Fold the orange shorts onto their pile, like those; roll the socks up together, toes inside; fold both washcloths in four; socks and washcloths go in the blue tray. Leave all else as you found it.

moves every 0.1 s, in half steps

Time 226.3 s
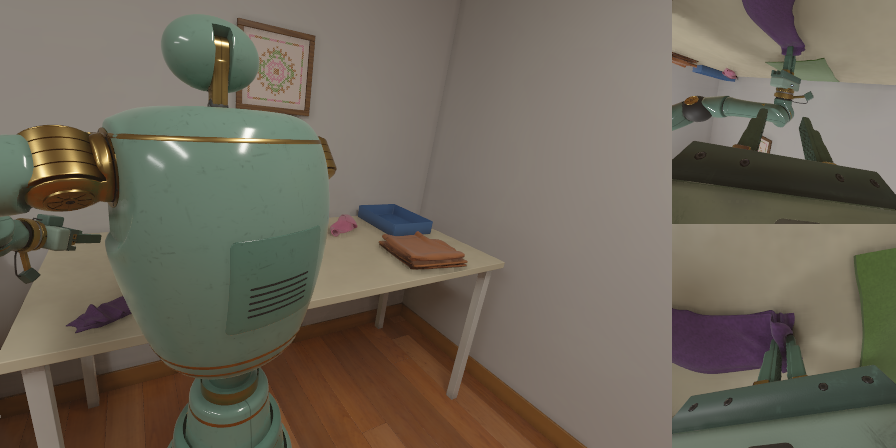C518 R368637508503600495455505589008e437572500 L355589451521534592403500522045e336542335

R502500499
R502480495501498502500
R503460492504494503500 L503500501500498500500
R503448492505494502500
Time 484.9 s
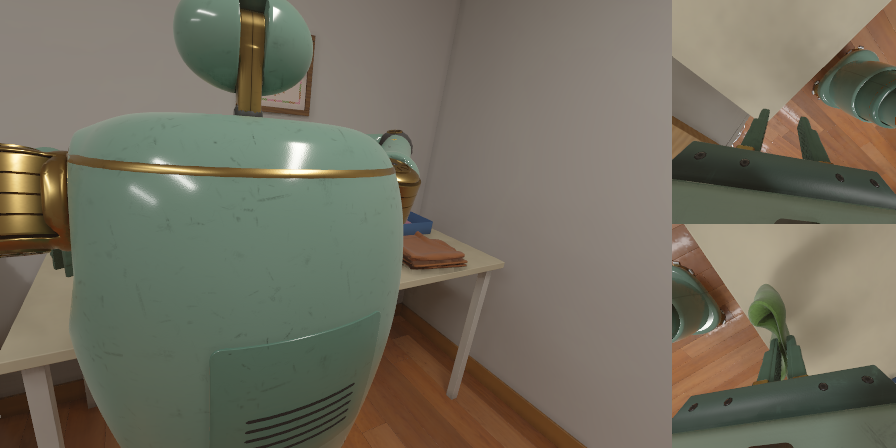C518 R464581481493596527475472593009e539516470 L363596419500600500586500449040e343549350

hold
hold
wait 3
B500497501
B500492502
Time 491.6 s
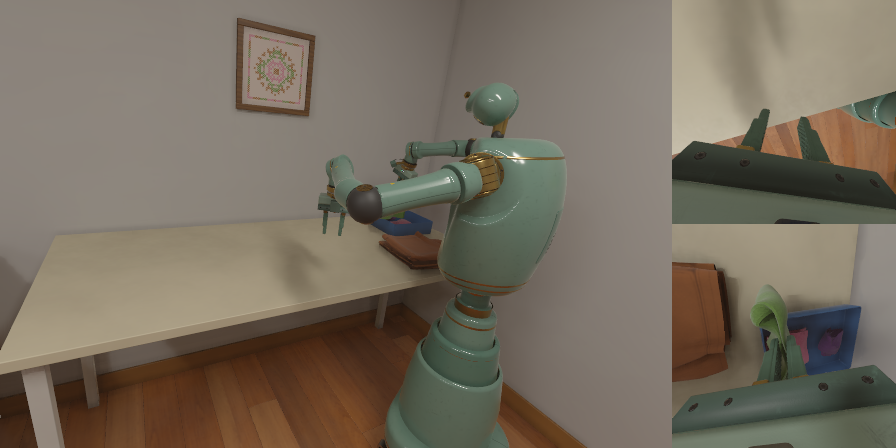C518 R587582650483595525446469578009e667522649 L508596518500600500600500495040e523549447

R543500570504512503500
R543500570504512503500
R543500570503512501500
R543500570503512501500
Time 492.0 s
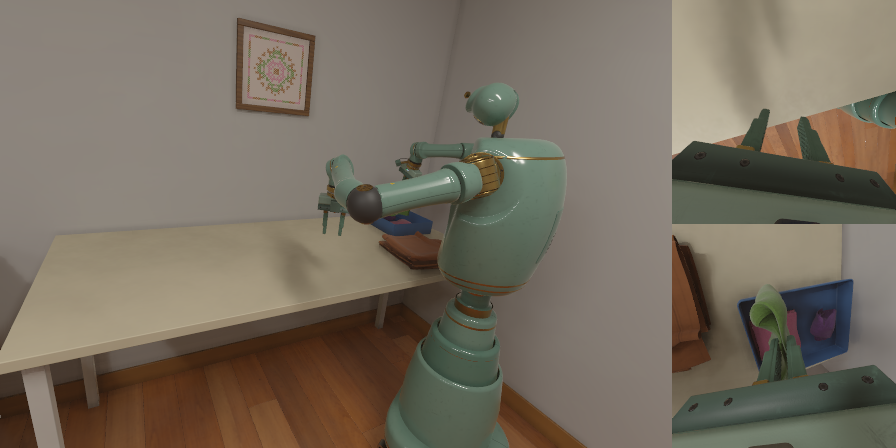C518 R595582663484595528452467581009e677525648 L508596518500600500600500495040e523549447

R542500566504510503500
R527500540503508501500
hold
R500498500
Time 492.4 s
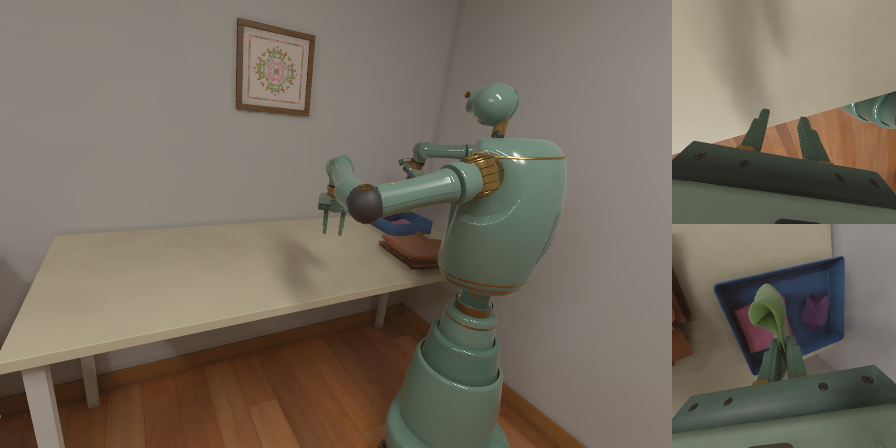C518 R602582675485594530457466584009e682526647 L508596518500600500600500495040e523549447

R499498498
R501498497501502502500
hold
R500498500
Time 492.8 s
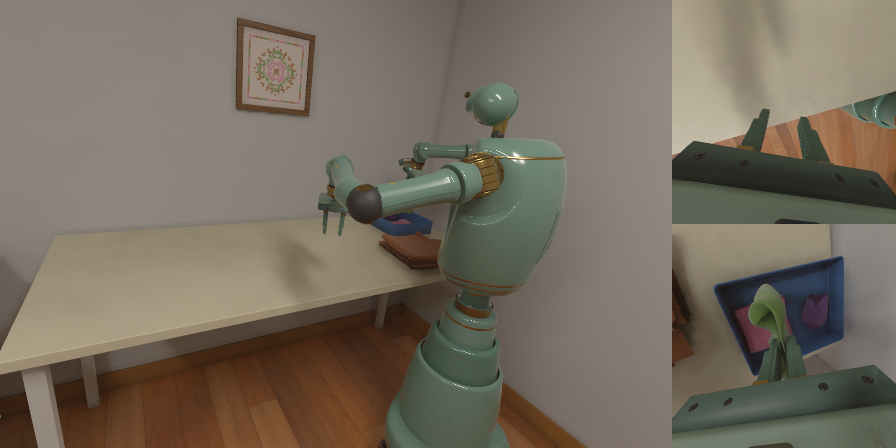C518 R602582674485594531457466584009e682526647 L508596518500600500600500495040e523549447

hold
hold
hold
hold
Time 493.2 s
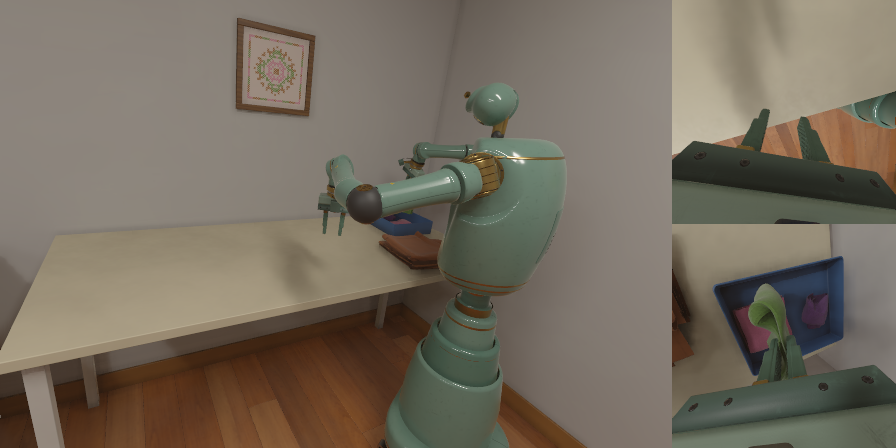C518 R602582675485594531457466584009e682526647 L508596518500600500600500495040e523549447

hold
hold
hold
hold
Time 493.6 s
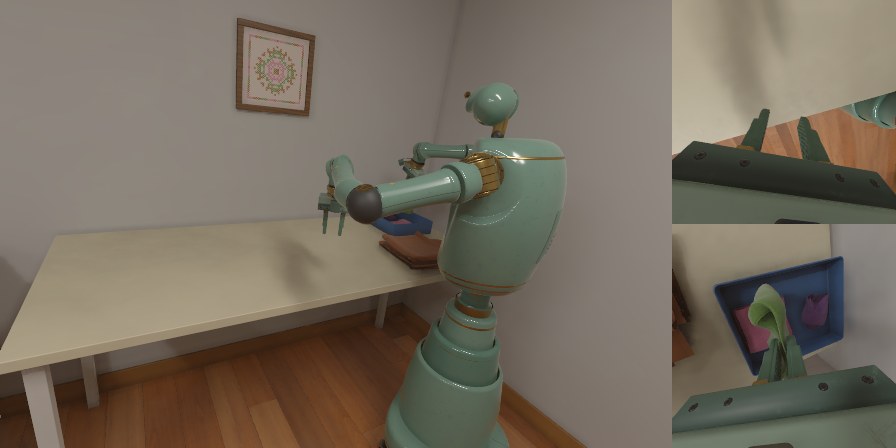C518 R602582675485594531457466584009e682526647 L508596518500600500600500495040e523549447

hold
hold
hold
hold
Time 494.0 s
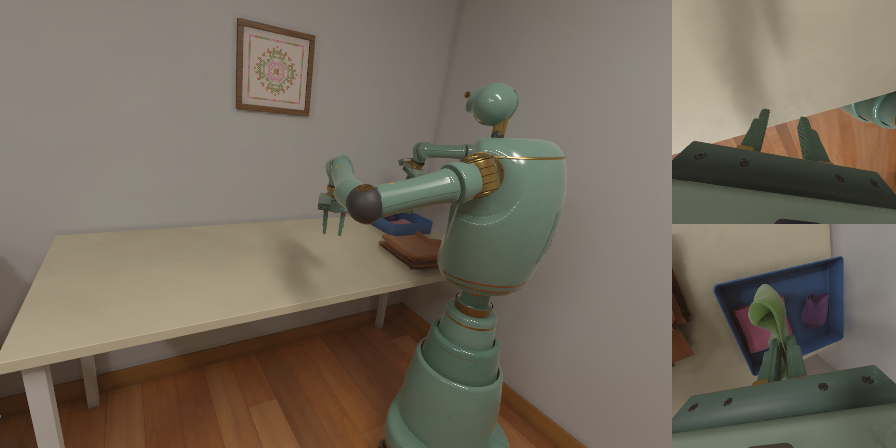C518 R602582675485594531457466584009e682526647 L508596518500600500600500495040e523549447

hold
hold
R497504517504502503500
R493508535506502504500
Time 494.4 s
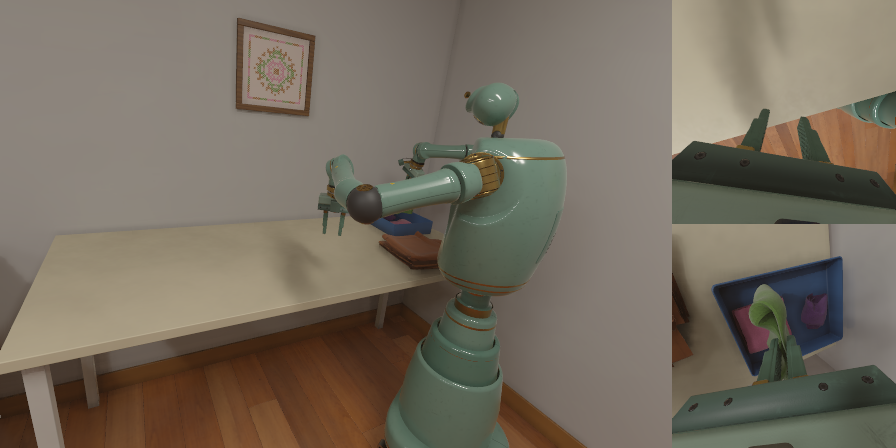C518 R602583676484594532458465584009e682526647 L508596518500600500600500495040e523549447

R490510543506502504500
R490510543507500505500
R492510542509500505500e490496503
R492510542509502505500
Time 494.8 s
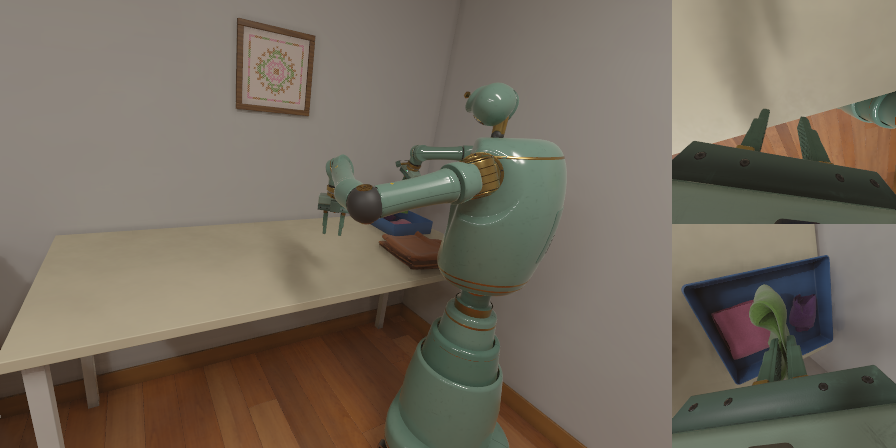C518 R599585685482592536459460582009e679526648 L508596518500600500600500495040e523549447

R491508540507502505500
R492510542507500505500
R492510542509500505500
R491512540509500505500
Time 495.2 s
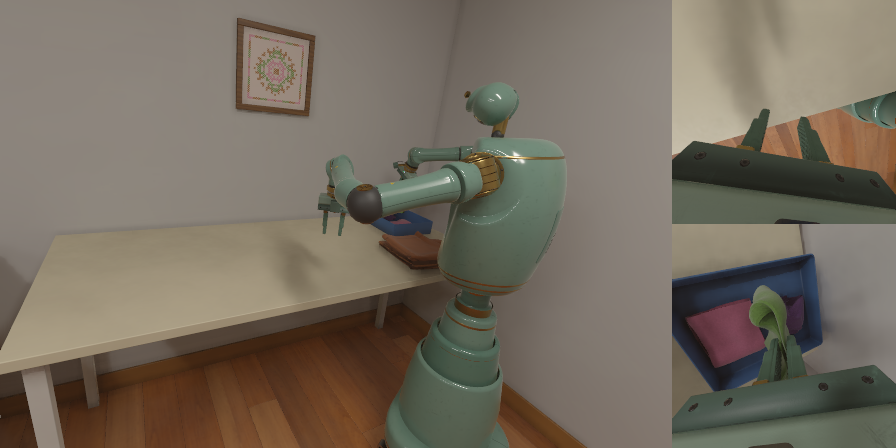C518 R598587694480590539460456580009e676527648 L508596518500600500600500495040e523549447

R494520528508500503500
R496530515506502504500
R495536509506500504500
R495536509506500504500
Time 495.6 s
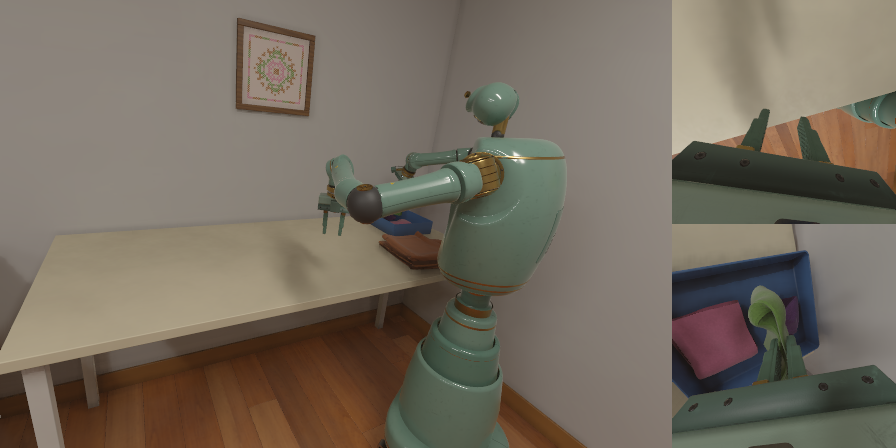C518 R596593699479588543461452578009e673529649 L508596518500600500600500495040e523548447

R497536508
R498534505506500504500
R506522490509500505500
R515510472510500506500
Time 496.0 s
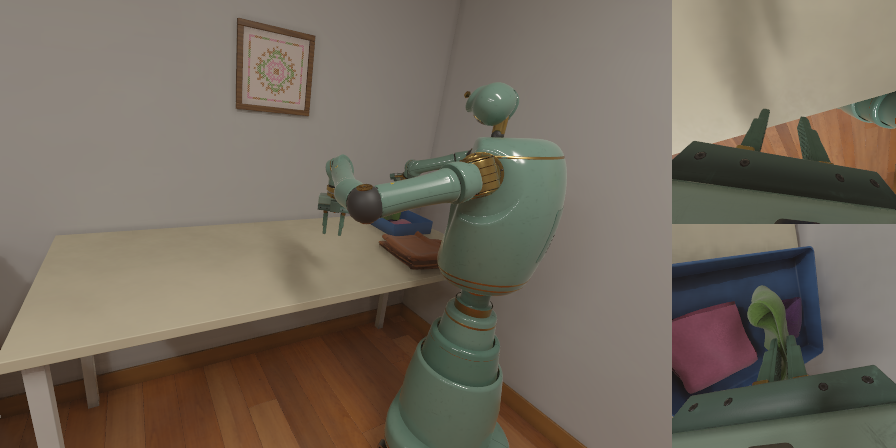C518 R596601700477585547462447576009e673531649 L508596518500600500600500495040e523548447

R520504463512500505500
R519506462512500505500
R519508462510500506500
R519510462510500506500
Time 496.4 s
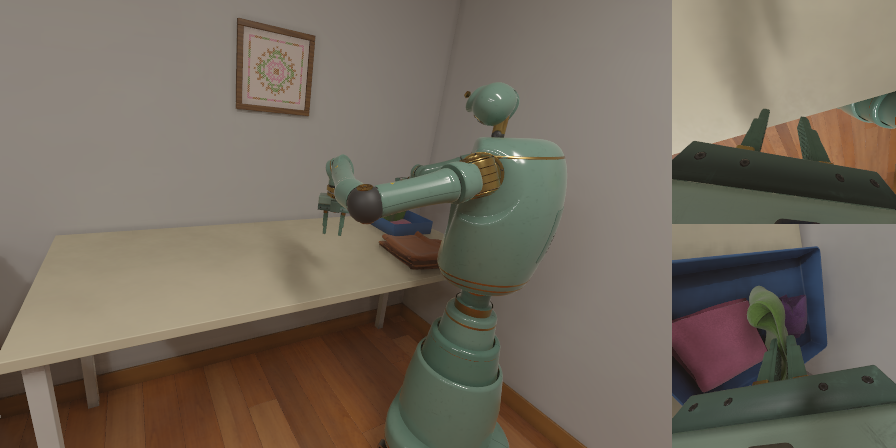C518 R599603692474581553464441572009e680532647 L508596518500600500600500495040e523548447

R519512462509500505500
R518512464509500505500
R512506479
hold
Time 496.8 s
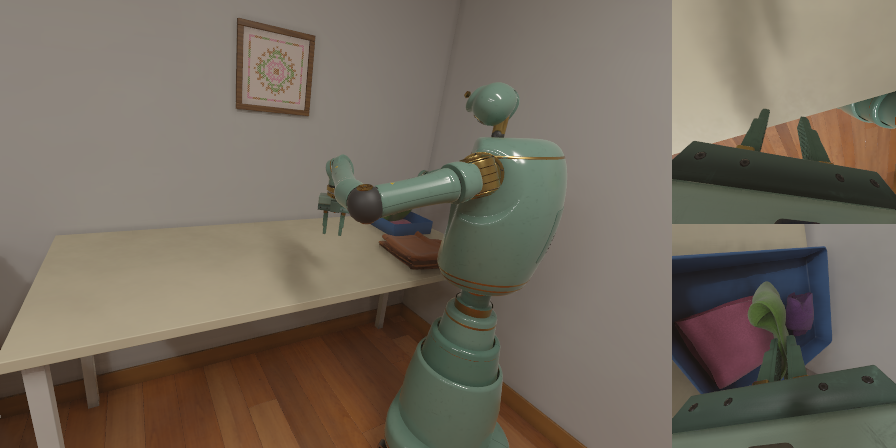C518 R603605684471576558466436568009e685533646 L508596518500600500600500495040e523548447

R502500499
hold
hold
R500498500
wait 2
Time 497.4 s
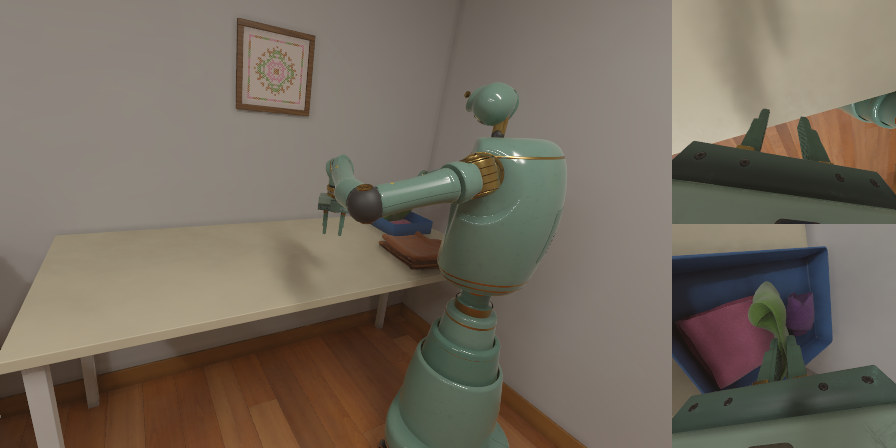C518 R603605684471577557466436569009e685533646 L508596518500600500600500495040e523548447

R504504494503500501500
R510512484
R514518478504500503500
R513518476505500502500
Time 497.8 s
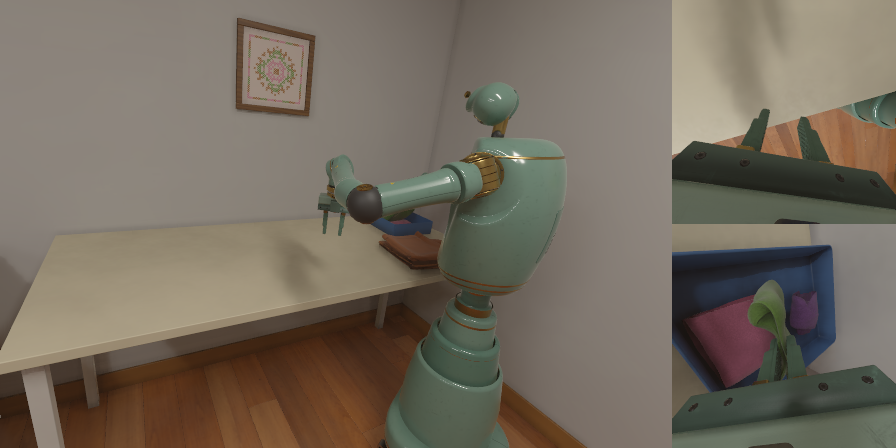C518 R605608681471576558466435568009e686534645 L508596518500600500600500495040e523548447

R513518476505500502500
R512520474
R513520476
R511520481
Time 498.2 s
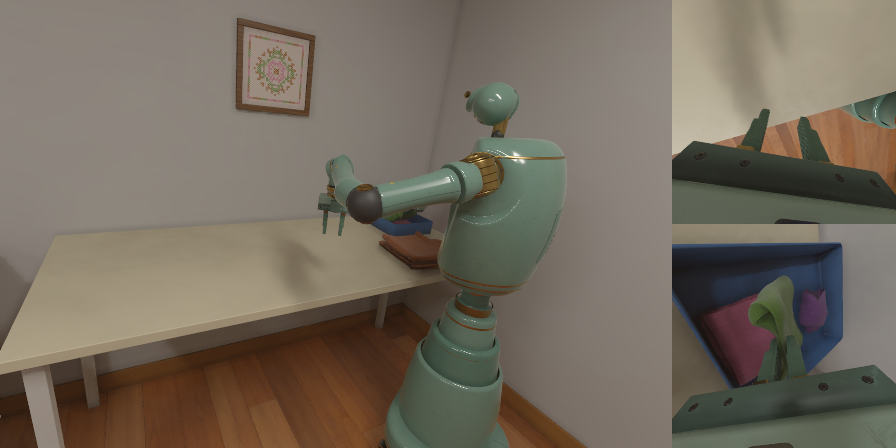C518 R607612677470575560466433567009e687535645 L508596518500600500600500495040e523548447

R510520484
R507520483
R509520482
R510520484
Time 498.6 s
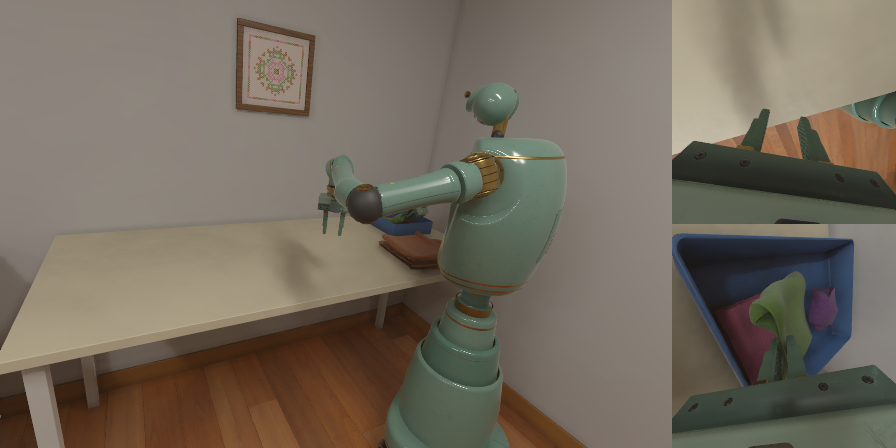C518 R609617673470574560467433567009e686537645 L508596518500600500600500495040e523548447

R510524484
R511530481
R509522487e488502503
R504510494e493498504
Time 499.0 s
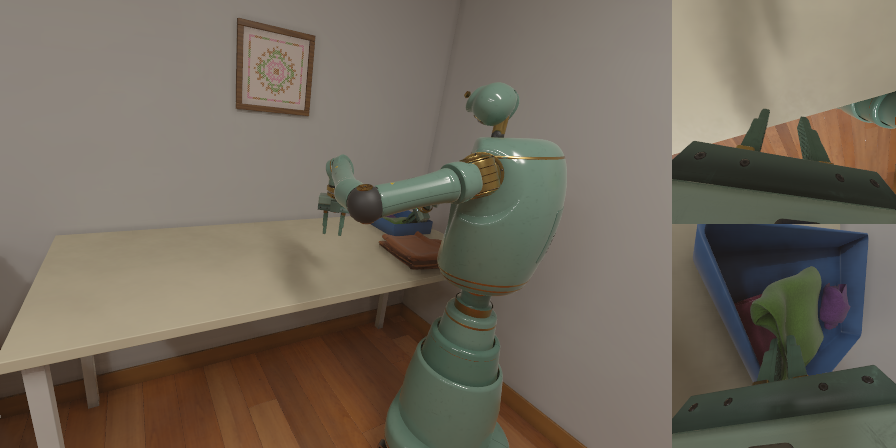C518 R611623669470574560466433566009e685538645 L508596518500600500600500495040e523549447

hold
hold
R500496500500500500510
R499494503500500500504
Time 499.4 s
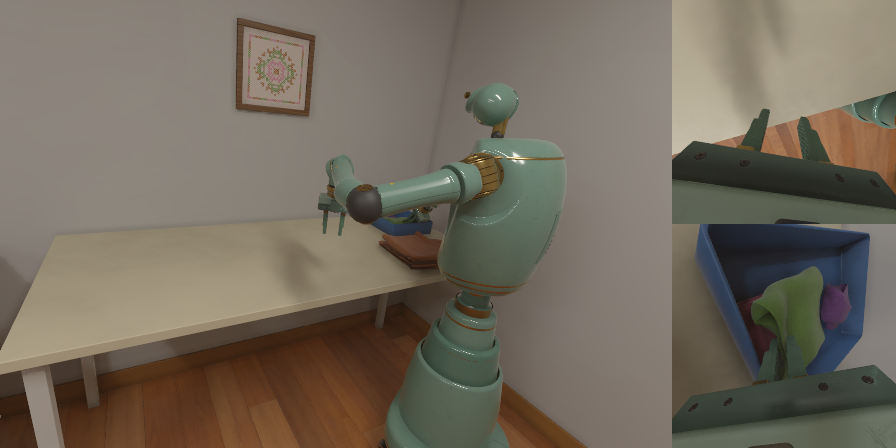C518 R611623669470574560466433566013e684538646 L508596518500600500600500495040e523549447

R496492506500500500513
R497492508
R497492508500500500520
R497492508
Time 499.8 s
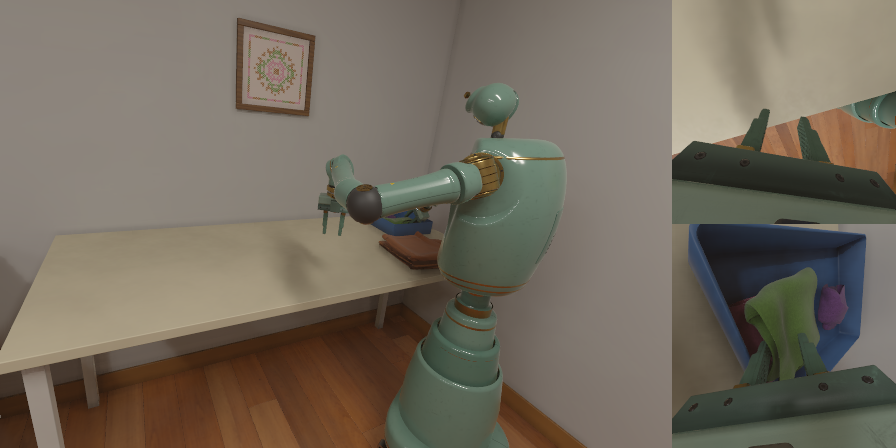C518 R611622671470575560466433566040e685537646 L508596518500600500600500495040e523549447

R496490506
R499486498
R504484489
R507484488497500499500
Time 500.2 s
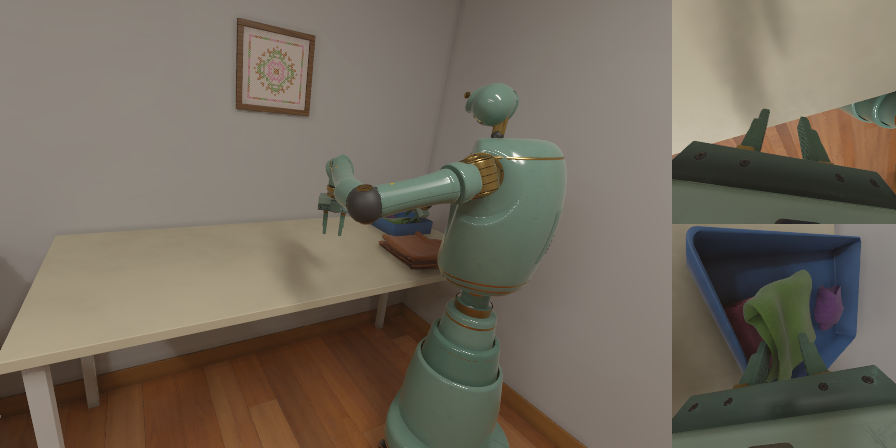C518 R610619671470575560466433566040e686537645 L508596518500600500600500495040e523549447

R507482488
R507482488
R507482488499500498500
R507482488497500499500
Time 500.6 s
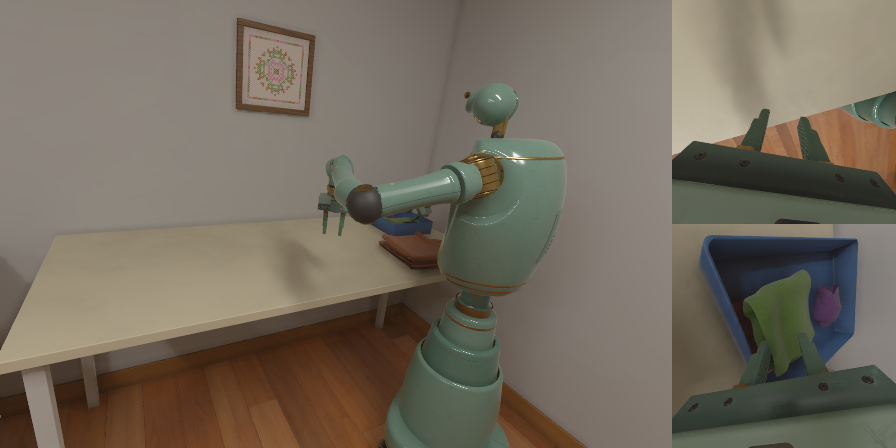C518 R612615668471576559466435567040e689535644 L508596518500600500600500495040e523549447

R505480488495500498500
R505474496488500493500
R503466501479500488503
R498460501473500486500
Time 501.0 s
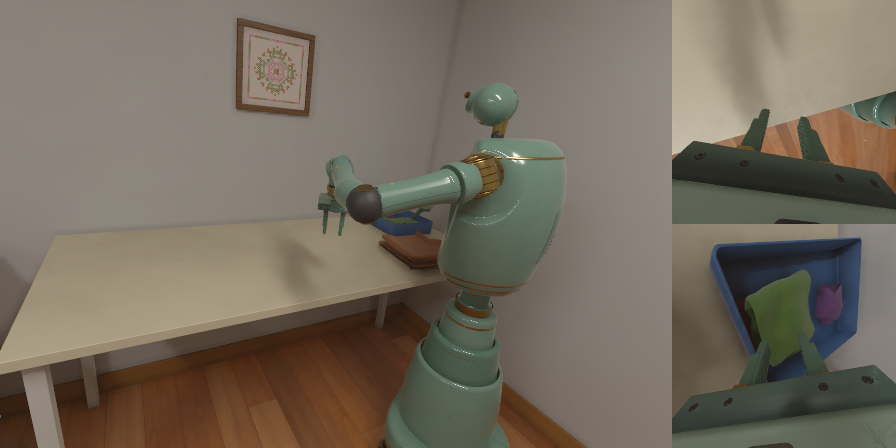C518 R613610667475582551463443573042e692533643 L508596518500600500600500495040e523549447

R498458501473500486500
R500458500473500486500
R499456503473502486507
R494454510474506488500
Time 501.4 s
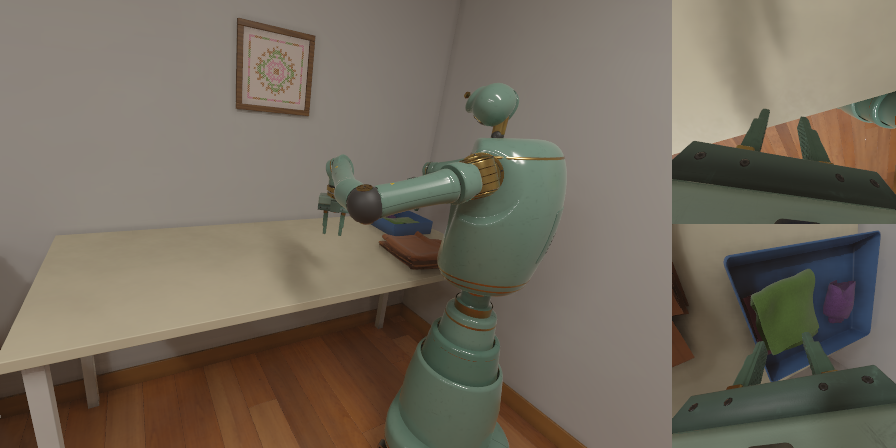C518 R613600667484593533458463583050e692531643 L508596518500600500600500495040e523549447

R490452516478510491505
R487450520479512493500
R488450521479514493505
R487450520481514494500
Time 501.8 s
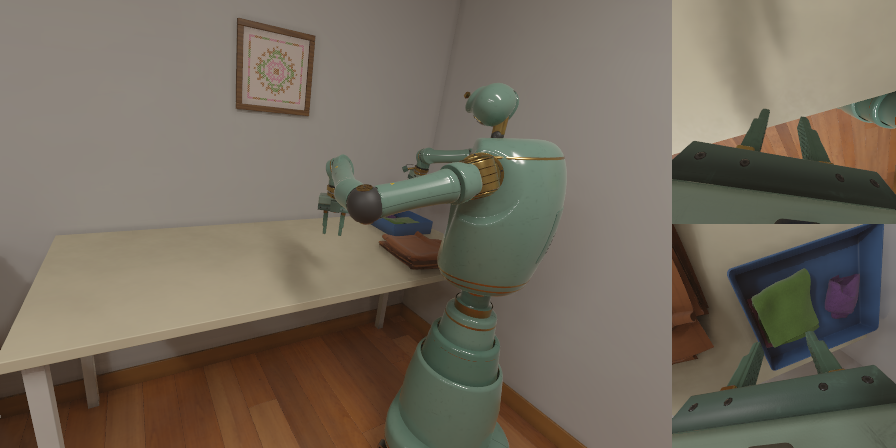C518 R610589671491598517464481591060e686529646 L508596518500600500600500495040e523549447

R489454519483512493500
R495470512489506496500
hold
R500498500500500500500
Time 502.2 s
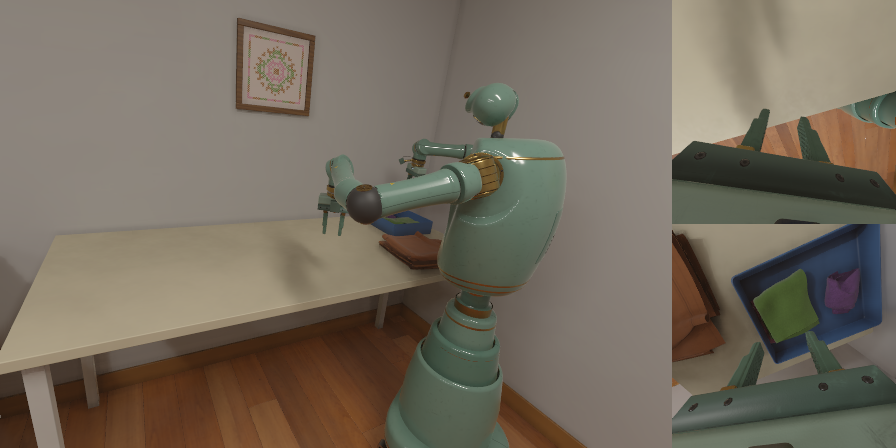C518 R609583673495599509469489594060e681527647 L508596518500600500600500495040e523549447

hold
hold
hold
R502500499
hold
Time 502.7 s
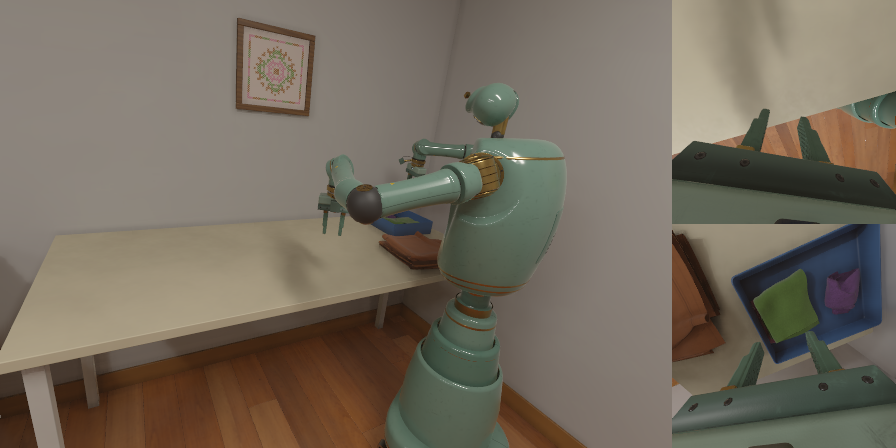C518 R609583673495599509469489594060e681527647 L508596518500600500600500495040e523549447

R502502499
hold
hold
hold
B498501500
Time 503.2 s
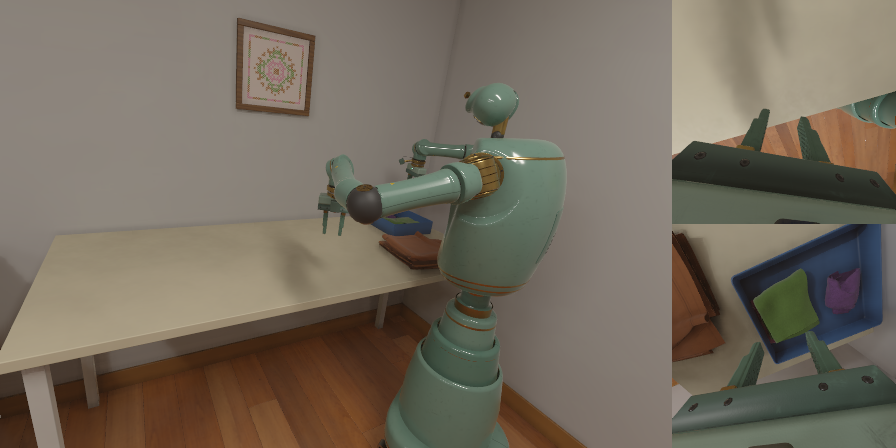C518 R609584673495599509469489594060e681527647 L508596518500600500600500495040e523549447

B491504500
B482510500
R505494496 B472515500
B464519500
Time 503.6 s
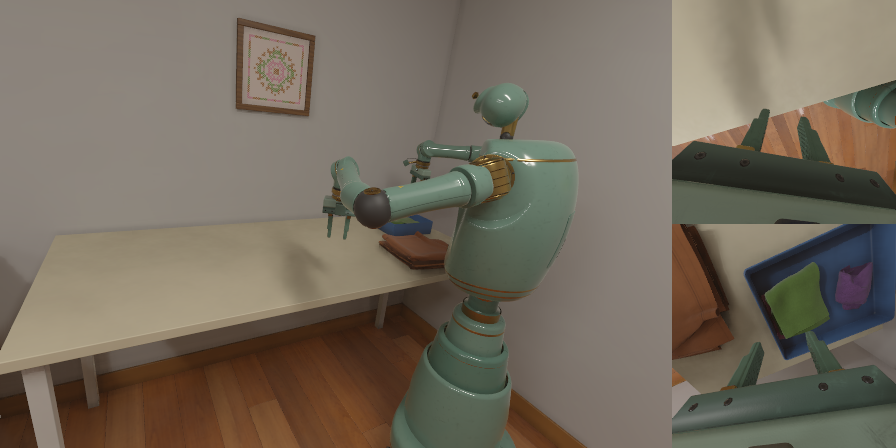C518 R614584664495599509469490594060e685527640 L514596509500600500600500495040e527549440

B459522500
B453525500
B450527500
B449527500
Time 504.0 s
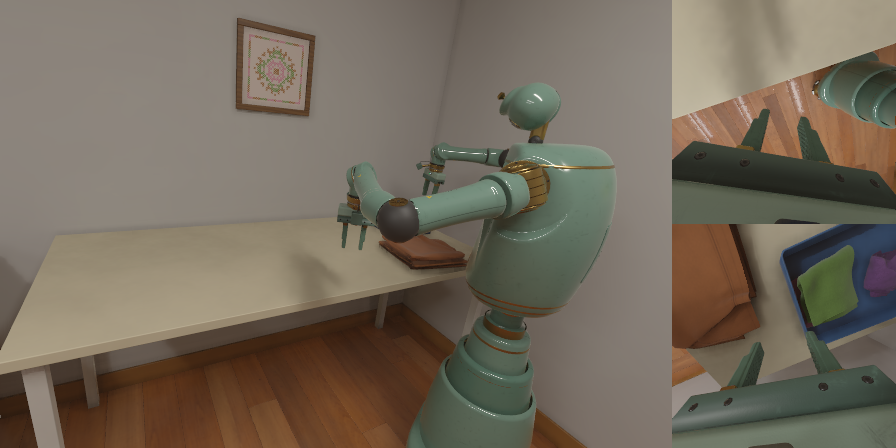C518 R625583644495599509469489594060e696527620 L525596488500600500600500495040e538549420

B451526500
B455525500
B460522500
B466518500
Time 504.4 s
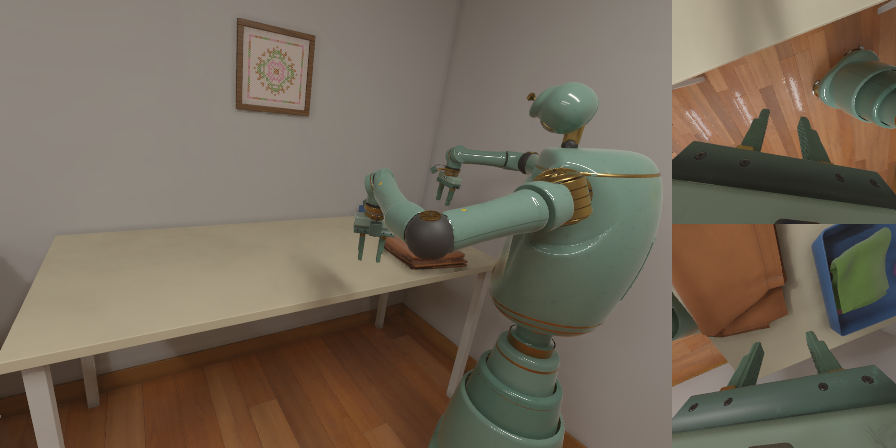C518 R636583625495599510469489594060e707527600 L535596469500600500600500495040e549549401

B475513500
B485508500
hold
hold
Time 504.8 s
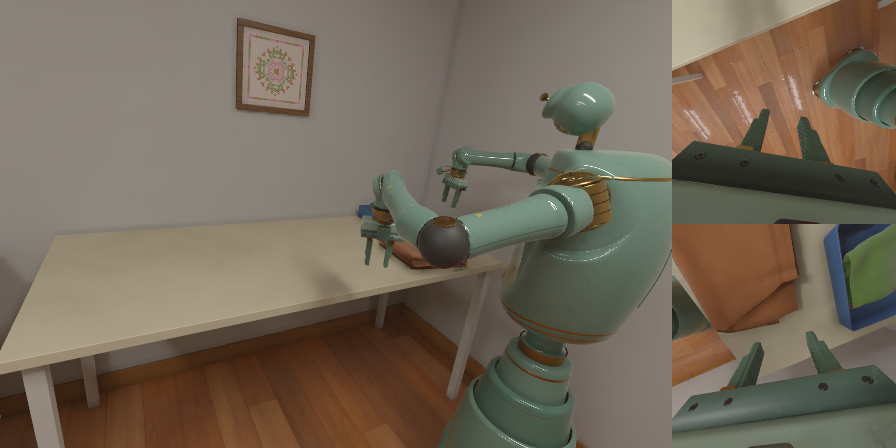C518 R639583619495599510469489594060e711527593 L538596464500600500600500495040e553549393

hold
hold
hold
hold
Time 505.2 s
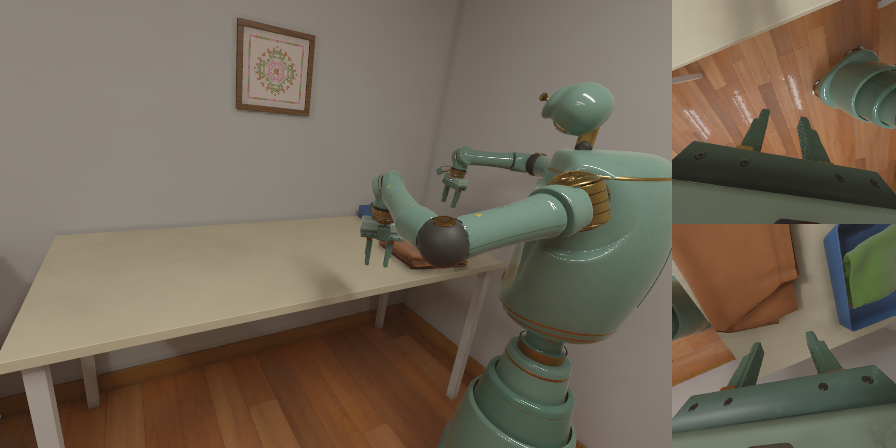C518 R639583619495599510469489594060e711527593 L538596464500600500600500495040e553549393

hold
hold
hold
hold
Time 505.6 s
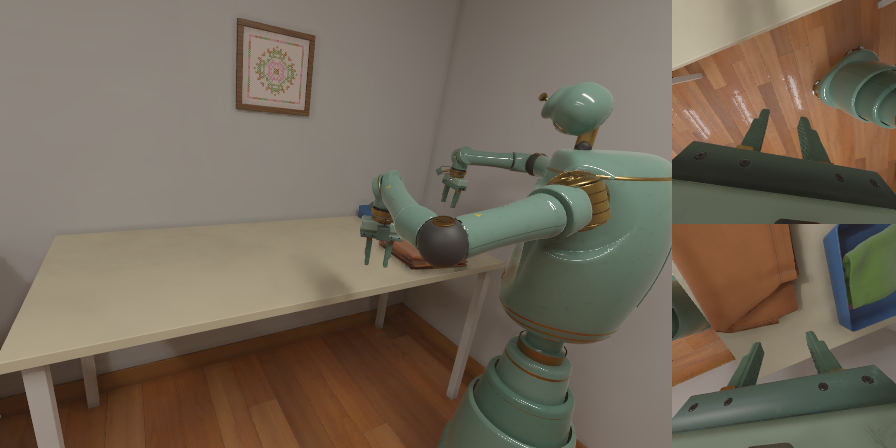C518 R639583620495599510469489594060e711527593 L538596464500600500600500495040e553549393

hold
hold
hold
hold
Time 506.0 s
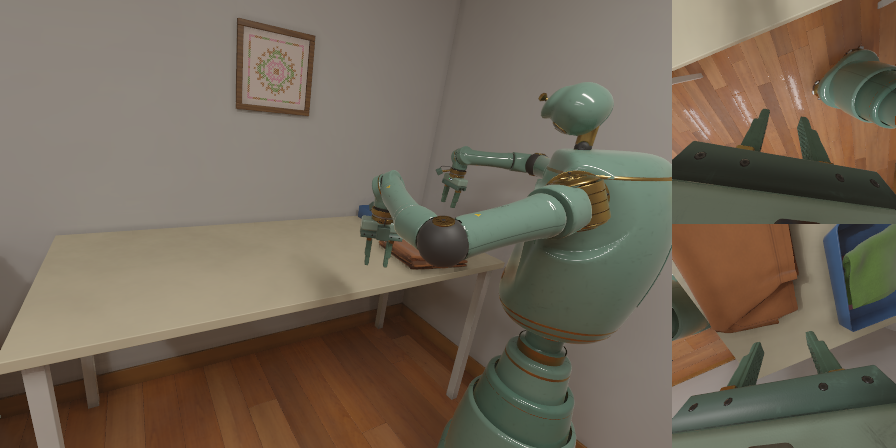C518 R639583620495599510469489594060e711527593 L538596464500600500600500495040e553549394

done
